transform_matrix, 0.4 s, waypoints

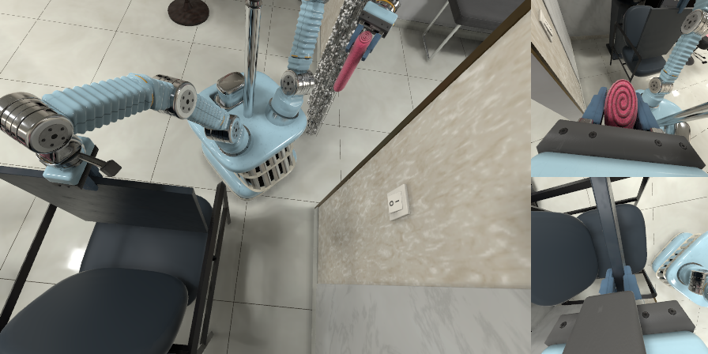R 163 -627 889, -6 -12 -99, -72 69 -4, 18. L 266 165 946, 24 -78 -57, -96 -30 1, 45. Camera 551 -495 1461, -24 32 -92, 63 77 10
right matrix: -0.692 -0.719 -0.062 0.163 -0.710 0.693 -0.123 -0.627 0.131 -0.041 -0.991 0.889; gripper: 0.018
left matrix: 0.175 -0.955 0.239 0.266 -0.546 -0.296 -0.784 0.165 0.819 0.007 -0.574 0.946; gripper: 0.045

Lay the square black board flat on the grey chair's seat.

right matrix: -0.695 -0.717 -0.045 0.182 -0.708 0.694 -0.128 -0.645 0.123 -0.057 -0.991 0.874; gripper: 0.000
left matrix: 0.172 -0.955 0.242 0.265 -0.545 -0.297 -0.785 0.165 0.821 0.003 -0.571 0.946; gripper: 0.035
